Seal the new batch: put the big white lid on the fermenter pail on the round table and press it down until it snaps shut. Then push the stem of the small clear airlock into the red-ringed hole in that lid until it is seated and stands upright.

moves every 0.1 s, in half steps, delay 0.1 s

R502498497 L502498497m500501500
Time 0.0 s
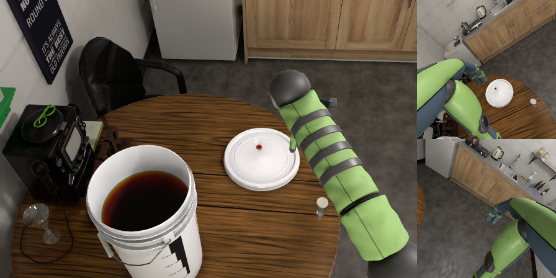C550 R654731460500600500515500599118t515472641i523610644m506610644e716685363 L533715436500600500485500401118t515527641i523390644m506390644e564689330

L504512505502498501500t500495502i500506500m500506500
L506532517503496499500t500489502i500512500m500512500
L508560530509490501500t500489502i500512500m500512500
L506586541516486500500t500492503i500512500m500512500
L501600545525482501500t500490500i500512500m500512500
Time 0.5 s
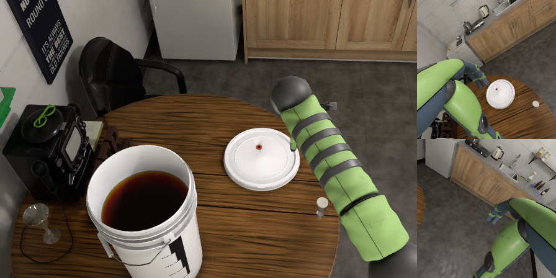C550 R654731460500600500515500599118t515472641i523610644m506610644e716685363 L534724441500600505490505401098t515516644i523404644m506404644e564689328

L499606544532482501500i500512500m500512500
L496602542537480504500t500495498i500512500m500512500
L497600540539480505500t500495500i500512500m500512500
L498598543538478506500t500493499i500512500m500512500
L500600547535476507500t500490499i500512500m500512500
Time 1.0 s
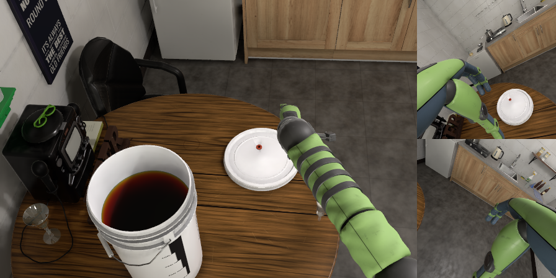C550 R654731460500600500515500599118t515472641i523610644m506610644e716685363 L533746452496596528504528404072t515508645i523421644m506421644e565691323

L503602553533472508500t500493500i500506500m500510500
R503500499 L507604558530472508500t500491501i500505500m500505500
L513604561524470507500t500488502i500504500m500503500
L515602565519470507500t499488501
L519600570513470505500t500495501i500504499m500503499
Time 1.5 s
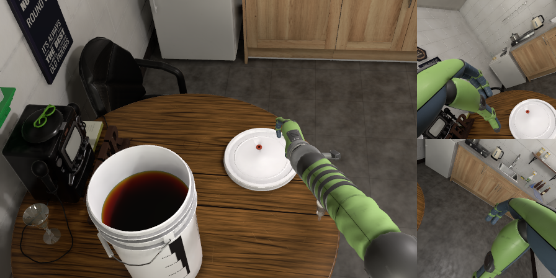C550 R654731460500600500515500599118t515472641i523610644m506610644e716685363 L533769466483587547521549416045t515492646i523433644m506433644e563688334

L521598571509470505500t501479501i498514495m500508497
L523598572503470502500t500497500i500499500m500499500
L524596573500468500500t500488501i500504500m500502500
L526594574497468498500t499507499i501492503m500496502
L530594574495470497500
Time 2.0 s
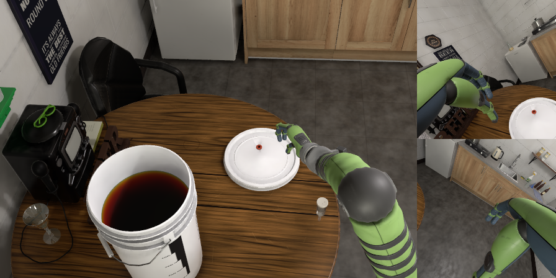C550 R654732460500600500515500599118t515472641i523610644m506610644e716685363 L537795485470585543542552426025t515478647i523439643m506436643e557691376

L532592575494470494500e507554653
L532592575492470493500
L532592575492470490500
L533592573490470489500
L531594572491470488500
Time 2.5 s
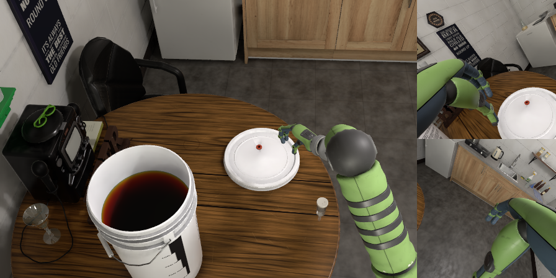C550 R654732460500600500515500599118t515472641i523610644m506610644e716685363 L543815500467589531560545434035t514484646i523434644m506434644e559702403

L532594571490470485500
L531596570490468485500
L532596568491468483500
L531598565493466484500
L529600561494466483500e522612581
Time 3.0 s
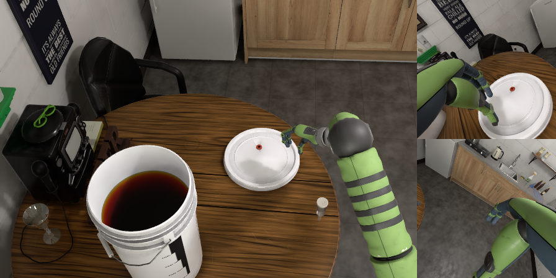C550 R654732460500600500515500599118t515472641i523610644m506610644e716685363 L551840517473595514582530451035t514484646i523434644m506434644e568726432

L526604555496464484500e520620575
L522608548498462485500e523626567
L517596534499466490500e524614554
L512576519500472496500
L506544506502482501500
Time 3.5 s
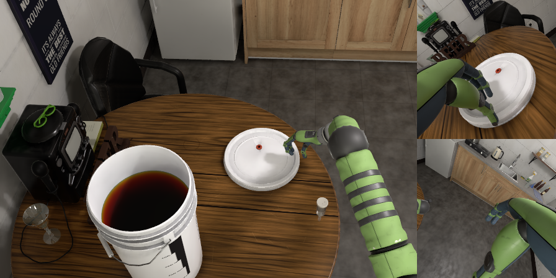C550 R654732460500600500515500599118t515472641i523610644m506610644e716685362 L556862527480598505594520473035t514484646i523434644m506434644e572748444

L503520502502492501500
hold
hold
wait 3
L502494497
hold
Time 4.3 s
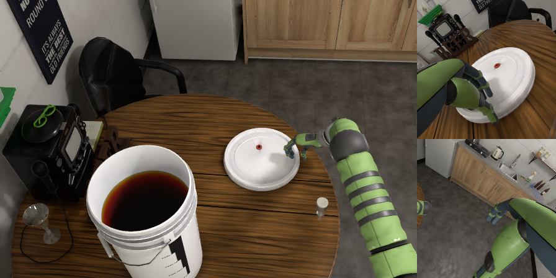C550 R654732460500600500515500599118t515472641i523610644m506610644e716685362 L556867528480598504595521479035t514484646i523434644m506434644e574755447

L502494497
hold
L501496498
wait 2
L501502498
L500512500
L497524501
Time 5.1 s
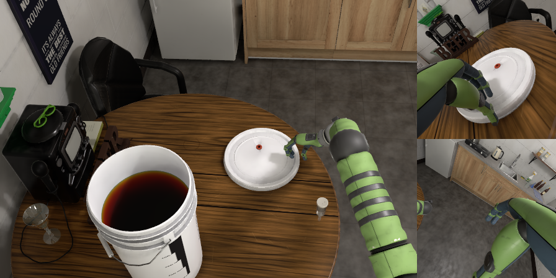C550 R654732460500600500515500599118t515472641i523610644m506610644e716685362 L557866527480598504595521479035t514484646i523434644m506434644e574755447

L496534502
L499536502
L499530502
L505518499
L516508496
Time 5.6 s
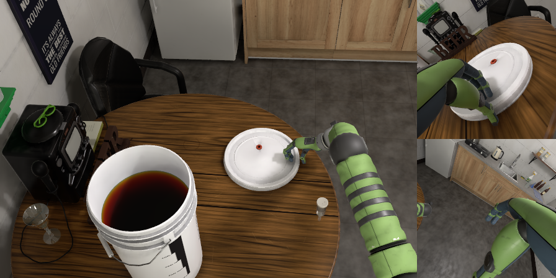C550 R654732460500600500515500599118t515472641i523610644m506610644e716685362 L556873528480598504595521479035t514484646i523434644m506434644e575761449

L542504488m500499500
L571504482
L595504477
L603504475i500503499m500504499
L599506475500500507500
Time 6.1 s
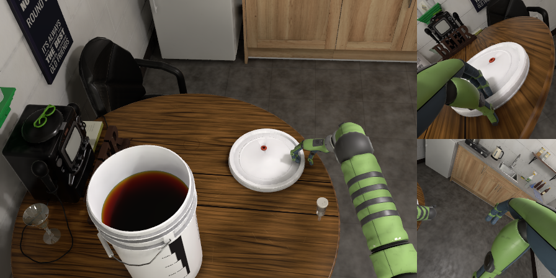C550 R654732460500600500515500599118t515472641i523610644m506610644e716685363 L565874526479598505595522479038t514484646i523432644m506430644e580761449

L588510478503498518500m500505499
L576512482507500532500i500503499
L563514484508500537500m500505499
L555516486509500540500i500503500
L548516486509500540500
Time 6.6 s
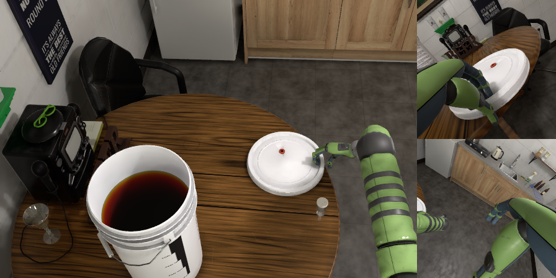C550 R655732460500600500515500599118t515472641i523610644m506610644e716685363 L583875522460591509589541481036t514485646i523434643m506433643e600768452

L542514488508500537500
L532512489506500529500
L520508493504500516500
hold
Lm500504500
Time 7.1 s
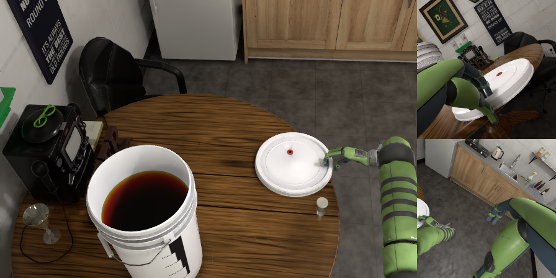C550 R655732460500600500515500599118t515472641i523610644m506610644e716685362 L589877521440579513577561484036t514485646i523434644m506433644e612779451

L502502497500500500500
Li499500500
Lt500499500i499501500
L499502497t500494500m500501500
L497498498t500488500i501500500
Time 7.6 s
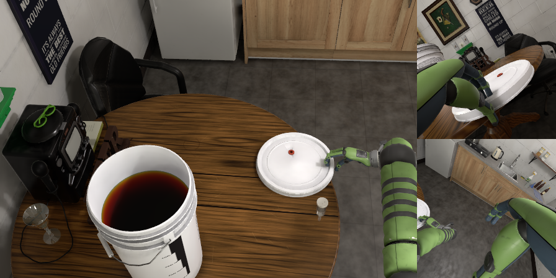C550 R655732460500600500515500599118t515472641i523610644m506610644e716685362 L590877521440579513577562484034t515484646i523435644m506434644e613779451

L495494497t501496500i500503499m500502499
L494490499t501498501i500504499m500503499
L496490500t500496501i499507499m500506500
Lt500493500i500506499m500505500
Lt500491500
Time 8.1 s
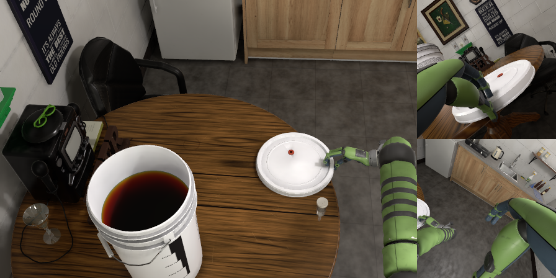C550 R655732460500600500515500599118t515472641i523610644m506610644e716685363 L589876521440579513577561483026t515478647i523438643m506437643e612778451

Lt500490500
Lt500488500i499505499m500503499
Lt501487500m500504498
Lt501486500i499507498
L499496497
L499486497t501485500i499509497m500506498
L499468497
L498434499500498500500t501483500
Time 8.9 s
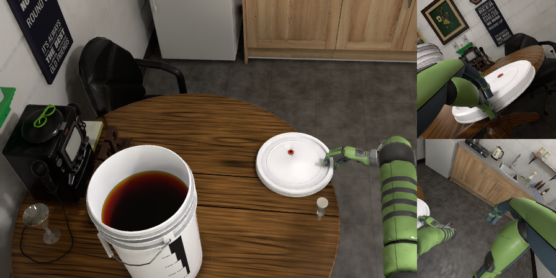C550 R655732460500600500515500599118t515472641i523610644m506610644e716685362 L589875521440579513577561484023t514477647i523440644m507438644e612777451

L497400498500496500500t501481500i499510497
L492376498499494502500
L487370495499494502500t502480499i498512495m499509496
L481370496501494503500t503479499
L475370495501492503500t504478499i498512495
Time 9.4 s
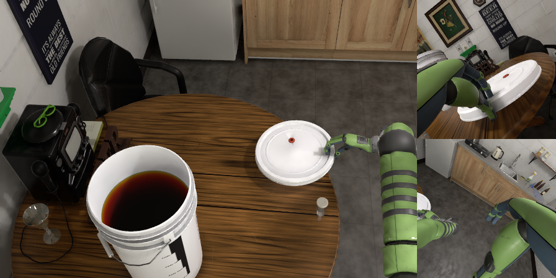C550 R655732460500600500515500599118t515472641i523610644m506610644e716685362 L587852521440580511578561486023t513477646i523440644m507437645e607755449

L472372493501492503500t504476499
L466374491499492502500
L461376491499494502500t503475499i498514495m500510496
L456376488501492503500t503474498m500511495
L452378487501492503500t504472498i498515494
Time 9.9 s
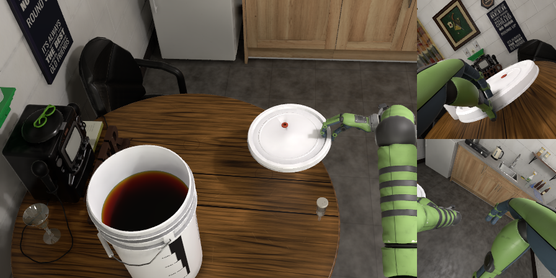C550 R655732460500600500515500599118t515472641i523610644m506610644e716685362 L580826520440580508579560490023t514477646i523440644m506437645e601739443

L446382484501492503500
L442384484499492502500t504471498i498517493m499512495
L437386481499492502500
L433390479501492503500t504469498
L430394477501492503500t505468497i497518492m499513494
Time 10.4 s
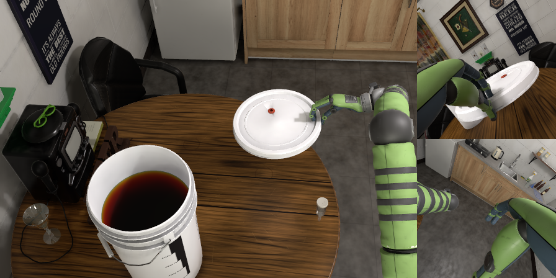C550 R654732460500600500515500599118t515472641i523610644m506610644e716685362 L567799516440580504580560494022t514476646i523440644m507437645e592722434

L427396475501490503500t505467497
L420400473501490503500t505466497i497519492m499514494
L415404470501490503500t505465497i498520492
L413408469501490503500t505463496i498520491
L411412466499490502500
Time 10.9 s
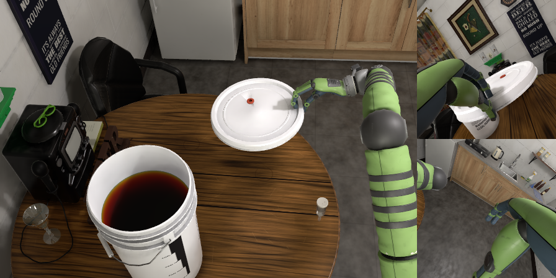C550 R654732460500600500515500599118t515472641i523610644m506610644e716685363 L550776511440580500580560500022t514476647i523440644m506437645e583711423

L409416462499490502500t506462496i496521491m499515493
L406422458501490503500
L405426457501488503500
L402430453501488503500
L399436451501488503500
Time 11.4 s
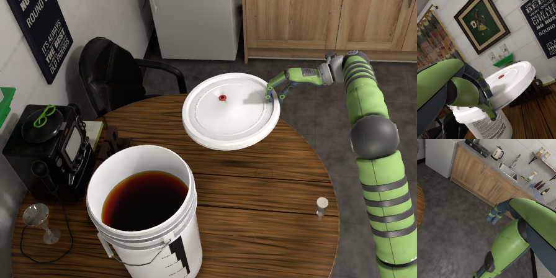C550 R654732460500600500515500599118t515472641i523610644m506610644e716685363 L526757501440580494580560508022t514476647i522440644m505438644e572703411

L398442449501488503500
L397448446501488503500
L396452440501488503500
L395458438501486503500
L396466433499486502500
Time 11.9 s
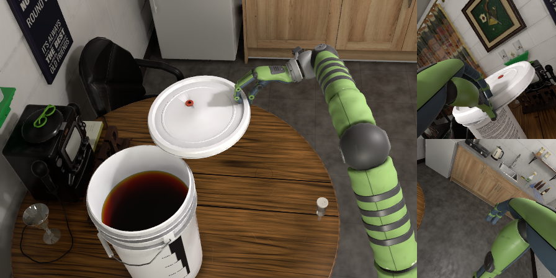C550 R654732460500600500515500599118t515472641i523610644m506610644e716685363 L504746491441580489579560515022t514476647i522440644m505438644e566701404

L397472431499484502500
L398480430499484502500
L400486426501484503500
L400496422501482503500
L405504418501482503500
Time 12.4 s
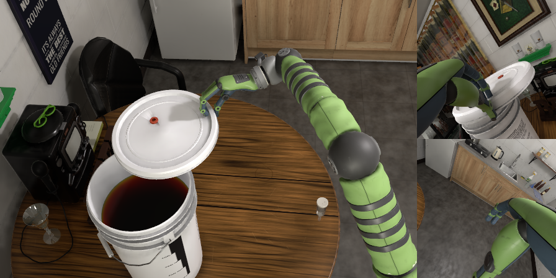C550 R654732460500600500515500599118t515472641i523610644m506610644e716685363 L479741475444581482577559525022t514476647i522440644m505438644e559700398

L408514415499478502500
L414524414499476502500
L431530429499474502500t504462495m500514493
L454530449501478503500
L480522472501484503500
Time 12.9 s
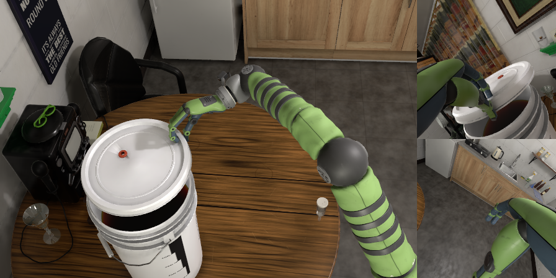C550 R654732460500600500515500599118t515472641i523610644m506610644e716685363 L459745456448581472571559538022t514476647i522440644m506438644e553701397

hold
hold
hold
L501496498497500501500
L501496498
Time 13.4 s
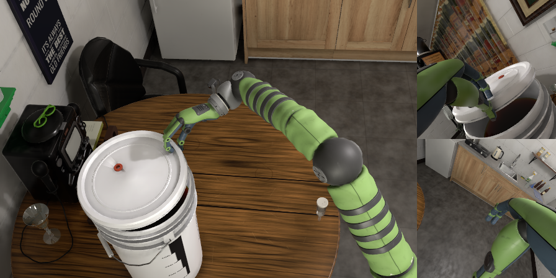C550 R654732460500600500515500599118t515472641i523610644m506610644e716685363 L456749453450581469568559543022t514476647i522440644m506438644e552703398

hold
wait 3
L505496496
hold
hold
hold
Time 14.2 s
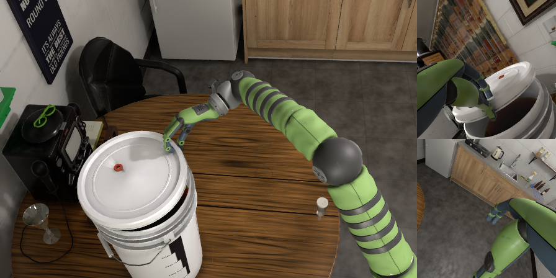C550 R654732460500600500515500599118t515472641i523610644m506610644e716685363 L456749453450581469569559543022t514476647i522440644m506438644e552703399

L504510498500500504500
L505522496
L503534495501500503500
L502534497
L502530497
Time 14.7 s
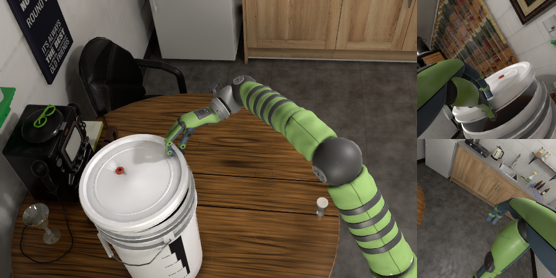C550 R654732460500600500515500599118t515472641i523610644m506610644e716685363 L456754452449581469568559543022t514476647i522440644m506438644e552704399

L505522499
L509512501
L512504503
L515500506
L515502506
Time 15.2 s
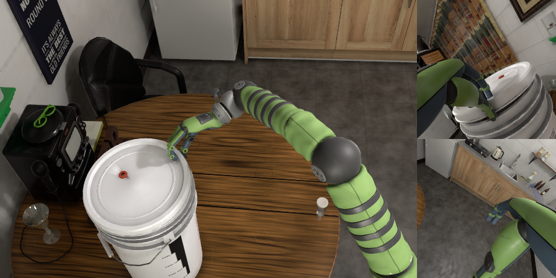C550 R654732460500600500515500599118t515472641i523610644m506610644e716685363 L458758453449581469568559543022t514476647i522440644m506438644e552704400

L511508504497500505500
L511518502495500509500
L509524501494500510500
L506526501494500510500
L504516500495502509500
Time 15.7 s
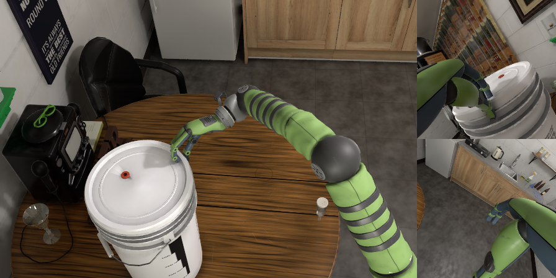C550 R654732460500600500515500599118t515472641i523610644m506610644e716685363 L458762454446578467565563542022t513476647i522440644m506438644e552705402

R502498497
hold
hold
L503498499501500498500t503481500i499511496m500507497
Lt499500500i500500501m500501500
Lt500501500i500499500m500499500
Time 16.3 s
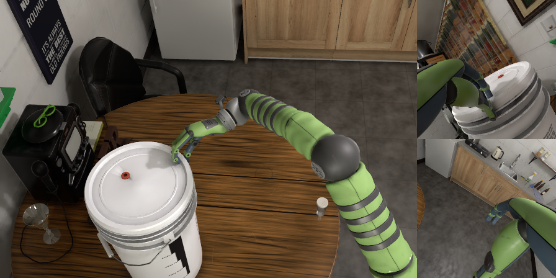C550 R654732460500600500515500599118t515472641i523610644m506610644e716685363 L458764454445576466565565540022t514476647i522440644m506438644e552706403

L505494499t500502500i500498500m500499500
Lt500502500i500498499m500498499
Lt500503500i500498499m500498499
hold
Li499499500
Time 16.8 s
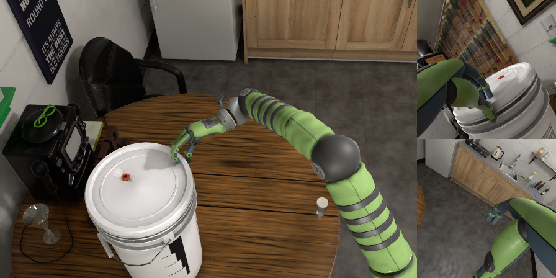C550 R654732460500600500515500599118t515472641i523610644m506610644e716685363 L459764454445576466565565540029t513479647i522436644m506434644e552706403

L500498493503498495500m500501500
L501496487510498483500
L499486483517498471500
L497474486521500464500i500501500
L489462487524500463500t500501500i501501500
